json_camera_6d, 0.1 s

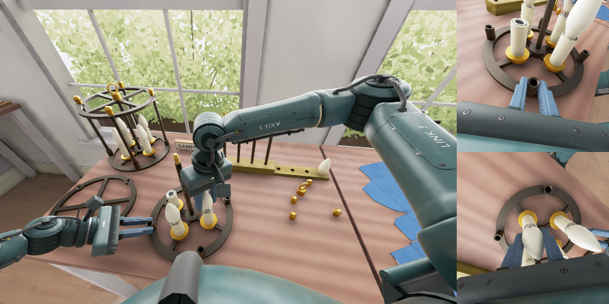R -59 129 443, -11 80 58, -78 29 -55, 33. L -233 213 487, 80 16 57, 38 61 -70, 20. Base. Camera 513, 0 -75 -66
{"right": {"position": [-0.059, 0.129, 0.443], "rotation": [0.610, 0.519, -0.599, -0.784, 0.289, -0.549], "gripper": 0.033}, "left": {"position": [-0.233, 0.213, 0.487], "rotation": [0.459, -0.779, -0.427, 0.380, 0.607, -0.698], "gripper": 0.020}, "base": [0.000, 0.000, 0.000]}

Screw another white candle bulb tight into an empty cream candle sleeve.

{"right": {"position": [-0.060, 0.129, 0.442], "rotation": [0.204, 0.636, -0.744, -0.969, 0.022, -0.246], "gripper": 0.026}, "left": {"position": [-0.233, 0.213, 0.487], "rotation": [0.460, -0.779, -0.427, 0.382, 0.607, -0.697], "gripper": 0.016}, "base": [0.000, 0.000, 0.000]}
